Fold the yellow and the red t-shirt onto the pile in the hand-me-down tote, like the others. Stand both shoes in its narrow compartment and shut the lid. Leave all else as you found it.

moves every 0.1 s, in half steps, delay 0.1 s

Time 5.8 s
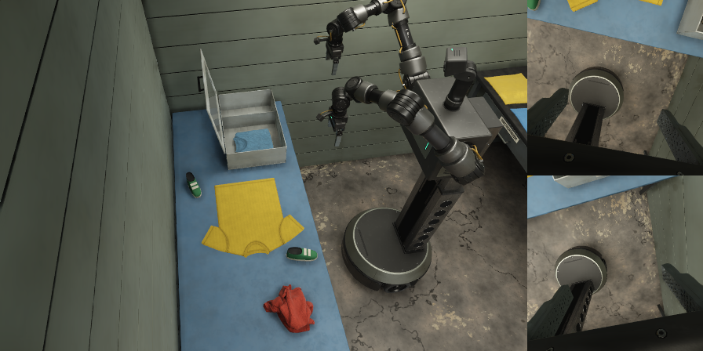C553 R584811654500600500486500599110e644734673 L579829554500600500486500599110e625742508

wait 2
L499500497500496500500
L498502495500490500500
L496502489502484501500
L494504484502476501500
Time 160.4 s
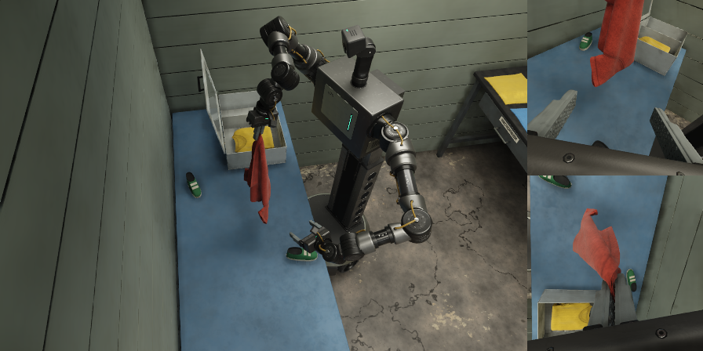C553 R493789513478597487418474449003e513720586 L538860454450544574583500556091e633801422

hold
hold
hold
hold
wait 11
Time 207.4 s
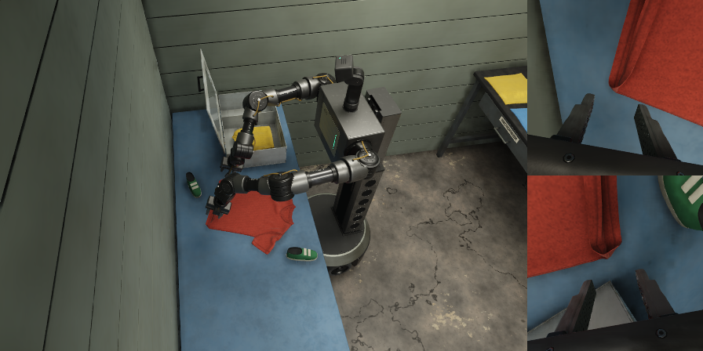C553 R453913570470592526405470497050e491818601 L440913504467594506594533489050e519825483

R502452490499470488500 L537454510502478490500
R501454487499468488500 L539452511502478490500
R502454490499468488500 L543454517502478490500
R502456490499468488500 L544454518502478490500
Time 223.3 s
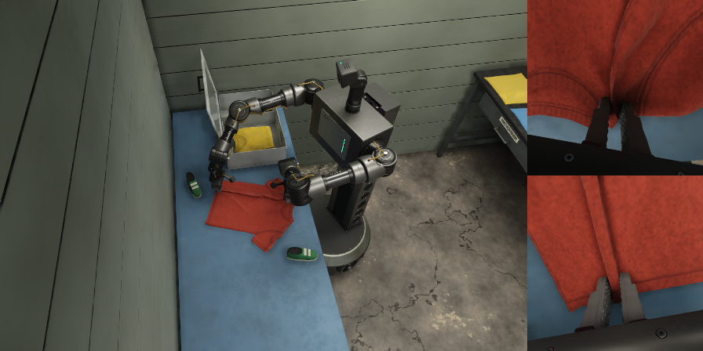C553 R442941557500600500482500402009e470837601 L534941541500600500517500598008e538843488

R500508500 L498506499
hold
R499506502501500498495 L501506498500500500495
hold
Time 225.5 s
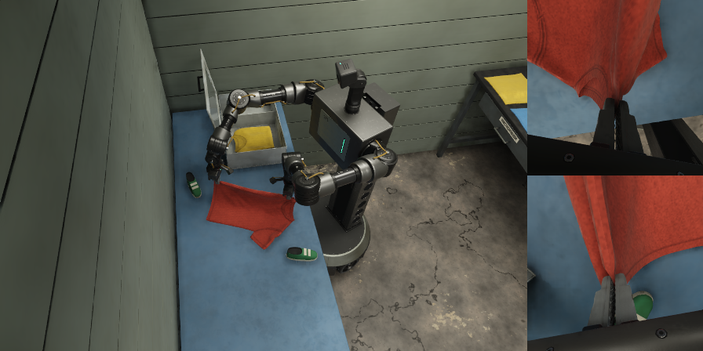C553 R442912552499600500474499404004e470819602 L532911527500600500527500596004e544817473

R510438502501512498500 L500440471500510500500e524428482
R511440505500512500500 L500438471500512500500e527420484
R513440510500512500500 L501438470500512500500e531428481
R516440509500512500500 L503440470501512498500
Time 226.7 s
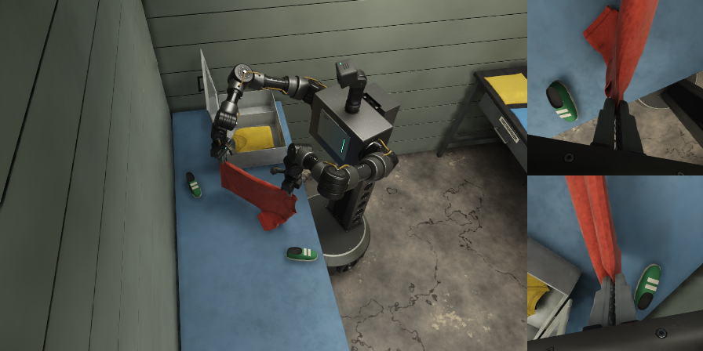C553 R452877557499600500446499416003e475792613 L531876507500600500553500584004e565787459

R533458515501522498500e514460522 L491460456499524497500e535464490
R534462516500522500500e514464522 L490462456500524500500e539458496
R537464515500522500500e516464523 L489464457500524500500e535462496
R539468516500524500500e514468522 L491468458499522502500e528474496
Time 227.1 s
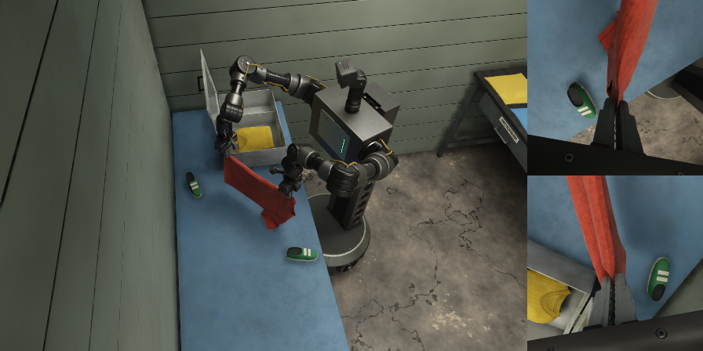C553 R459869560499600500434500425003e478784618 L529868498500600500566500575004e572779457

R540472514501524498500 L490472460500522500500
R541476512501522498500 L487476461500522500500
R542478513501522498500e511476518 L486478463498522499500
R542480513500522500500e518468519 L485480465497522501500
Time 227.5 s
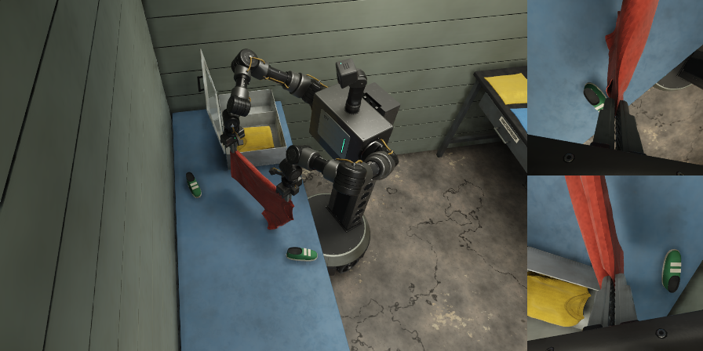C553 R467864563500600500423500436003e480780622 L526863490500600500577500564004e576777456

R545482512500522500500e517474516 L488482468498524499500
R546484510500522500500e510484516 L486484469500524500500
R547484508500522500500 L485486471500522500500
R545486508501522498500 L482488472499522502500
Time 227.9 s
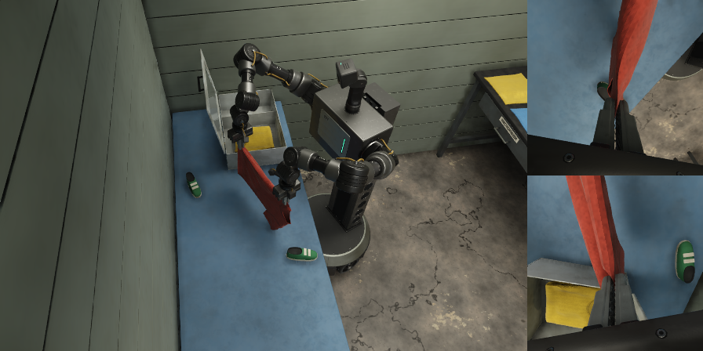C553 R476860565499600500414499449003e483775625 L524860484501600500586500551004e577775456

R548490507501524498500 L481490474499522502500
R549490507501524498500 L483490475500522500500
R549492507500522500500 L484492477500524500500
R549494507500522500500 L481494478500524500500
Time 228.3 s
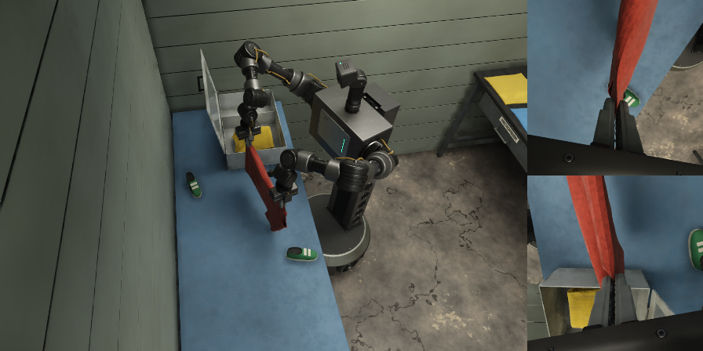C553 R485858566500600500407500463003e483774627 L520858479500600500593500537004e577774457

R549496507500522500500 L481496480500524500500
R552498506501522498500 L480498482500522500500
R553500505501524498500e509490495 L482500483499522502500
R553500500501524498500e509488491 L481500484499522502500
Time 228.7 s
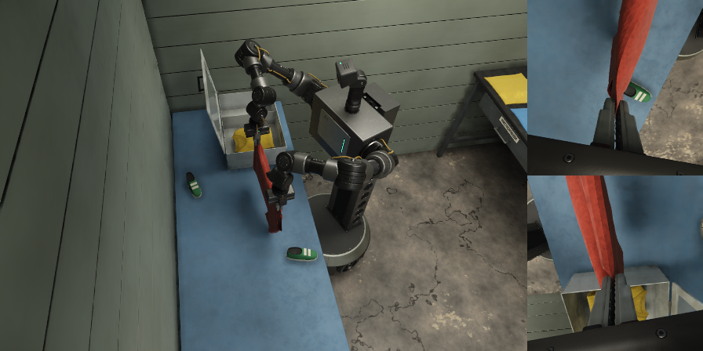C553 R495858567500600500403500478003e485773627 L516858475500600500597500523004e575774459

R553500500500522500500 L480500486500524500500
R553500500500522500500 L480500491498524499500
R553500500500522500500 L478500494498522499500
R552500498501522498500 L479500497499522502500
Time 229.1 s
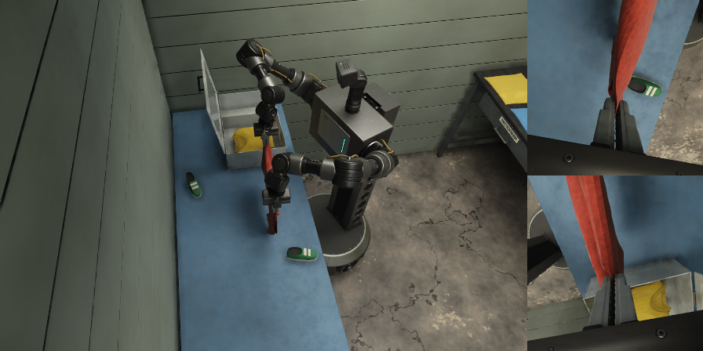C553 R506858567499600500400499493003e486770624 L512858473500600499600500507004e572774461

R552498498499522497500 L482500496500522500500
R548500496499520497500 L484500497500520500500
R541500497500518500500 L486500498500518500500
R532500497500514500500 L487498499499514502500
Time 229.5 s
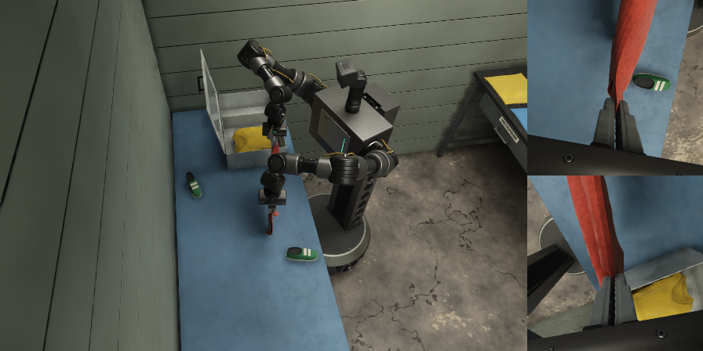C553 R515858566500600500400500507003e488769620 L509858473500600500600500493004e570775464

R526498497500510500500 L492500498500510500500
R516498499500506500500 L495498497500506500500
R509500500 L498500499
hold
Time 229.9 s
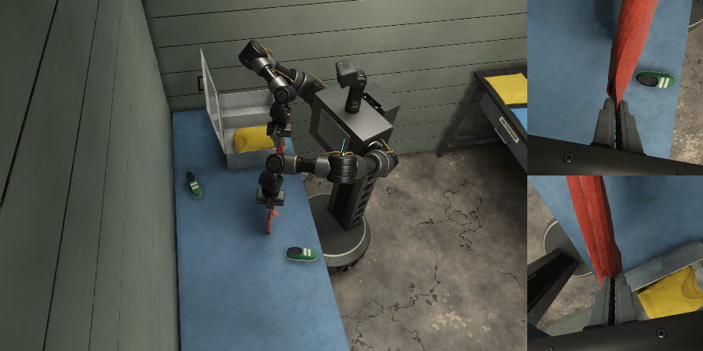C553 R519858566500600500401500512003e489768618 L507858472500600500599500488004e569775465

hold
hold
hold
hold
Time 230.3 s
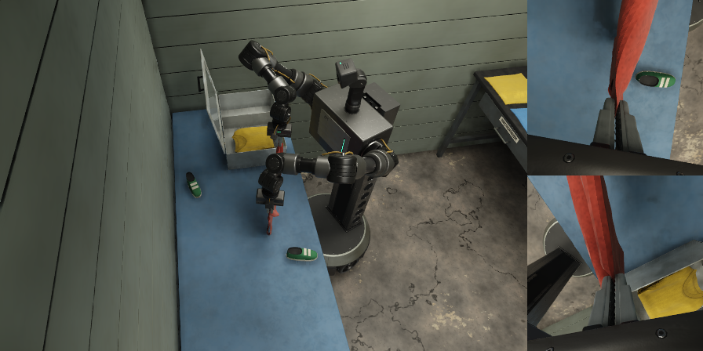C553 R519858566500600500401500512003e489768618 L507858472500600500599500488004e569775465

hold
hold
L500500500500502500500
hold
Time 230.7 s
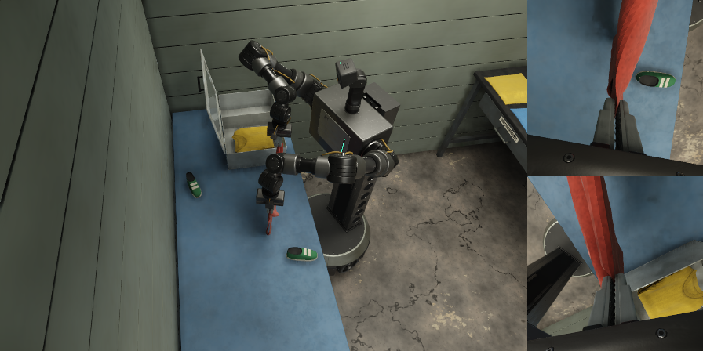C553 R519858566500600500401500512003e489768618 L507858472500600500599500488004e569775465

hold
R497502501 L497502501
R493504501 L493504501
R488510503 L487510500501500503500
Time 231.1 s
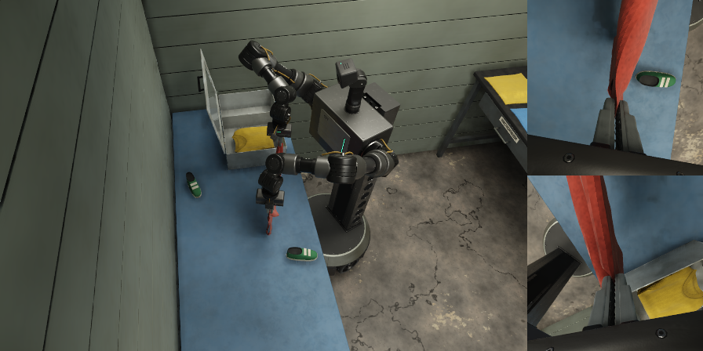C553 R518858566500600500401500512003e489768618 L507858472500600500599500488004e568775465

R480514504501502503500 L482514501
R475518506500502504500e495506502 L476520500502500505500
R471522506499502506500e492508503 L471524500501502507500
R468526507499500506500e488514501 L467528500501502507500
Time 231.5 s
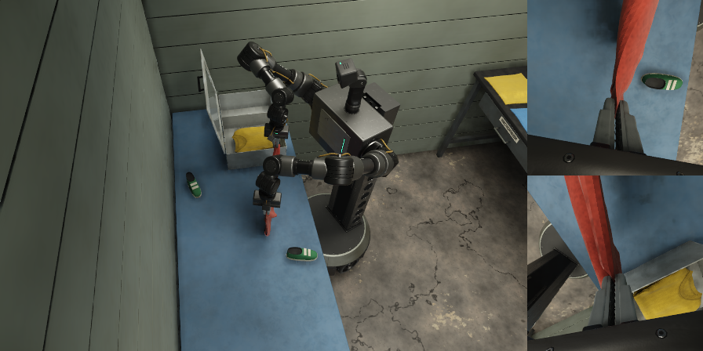C553 R514862567498600500401498512003e487770618 L502862472497600501599503488004e566778465

R466530506501500507500e486520496 L465528504499502506500
R464532506501500507500e488520492 L463532505501500507500
R464532506501500507500 L465532504500500509500
R464532506501500507500 L466532502500500509500
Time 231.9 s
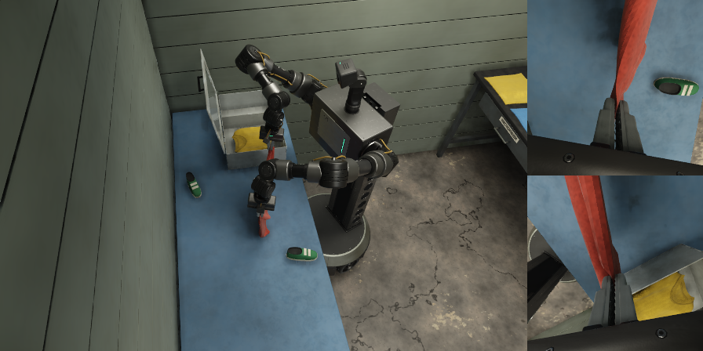C553 R507868568493600501401493512003e484774617 L495868473493600501599507487004e562783465

R465530504500500509500 L468530503500500509500
R465532504500502509500 L465532504501500507500
R465530504500502509500 L464530506501500507500
R465532504501500507500 L464532506501500507500
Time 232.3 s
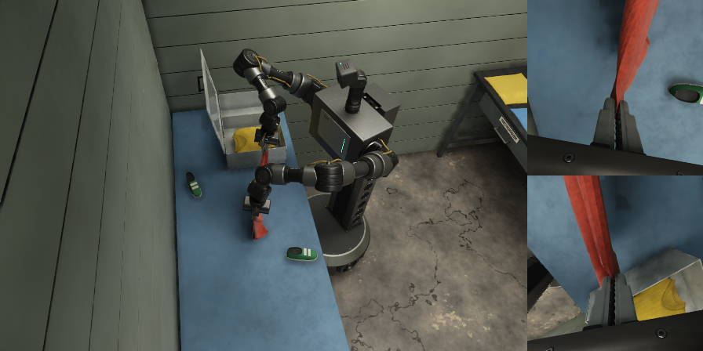C553 R500874569488599501402488513003e481779616 L488874474488599502599512488004e558789466

R465532504501500507500 L465532504500500509500
R467532505501500507500 L465532504500500509500
R467530505500500509500 L465530504500500509500
R465530504500500509500 L465530504500502509500
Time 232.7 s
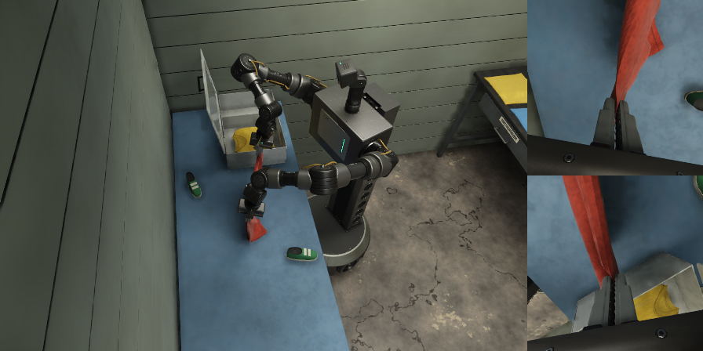C553 R493881570483599502402483512003e478784615 L481881475483598503598517488004e554795467

R464532506501500507500 L465532504500500509500
R464532506501500507500 L465532504501500507500
R464532506501500507500 L465532504501500507500
R467530505500500509500e493518492 L465530504500500509500
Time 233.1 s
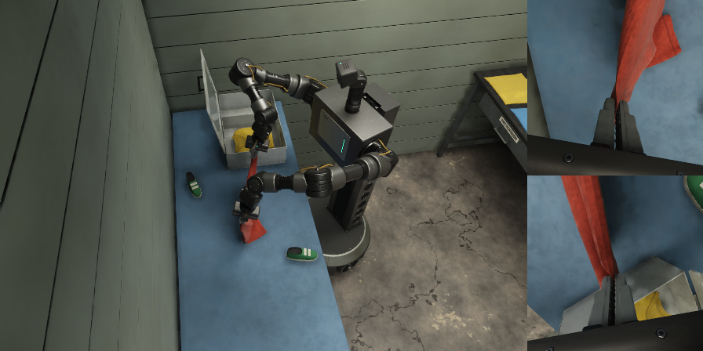C553 R486887571479598503403479512003e476790615 L474887476478598503597522488004e550801469

R467530505500500509500 L465530504500500509500
R468530503500500509500 L465530504500500509500
R465532504501500507500 L465532504500500509500
R464530506501500507500 L465532504500500509500
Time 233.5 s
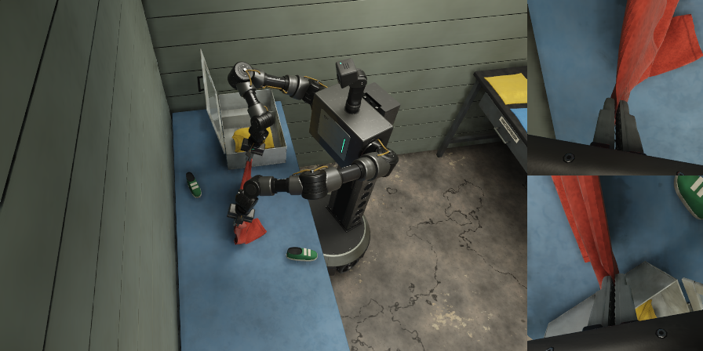C553 R479894571474596503404473512003e474794614 L468893477473596504596527488004e547808471

R464532506501500507500 L465532504
R467530505500500509500 L468530503499500506500
R470528504500500509500 L470526504500500509500
R474522503 L474522503
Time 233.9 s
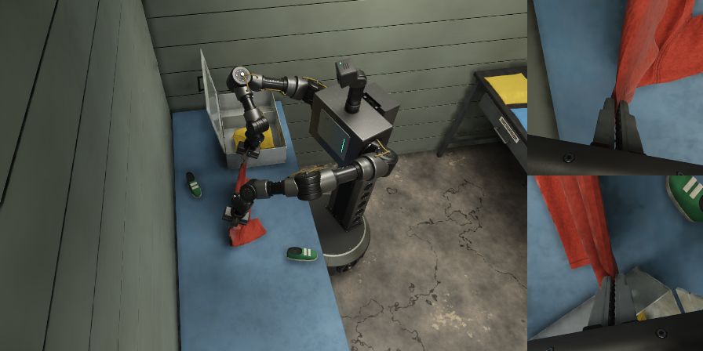C553 R472900572469595504406469512003e472800614 L461900477469595504594531488004e544815475

R479518502500500504500 L479518502501500507500
R486512502 L484512501
R490508502501500503500 L490508502
L495504502
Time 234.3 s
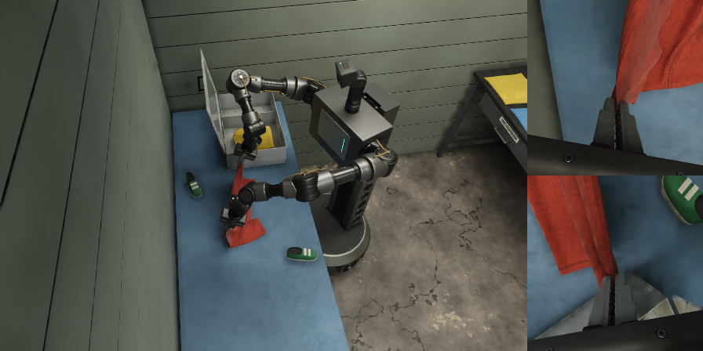C553 R469903573467594504406467511003e471802614 L457902478466594505593534488004e542818477

hold
hold
hold
hold
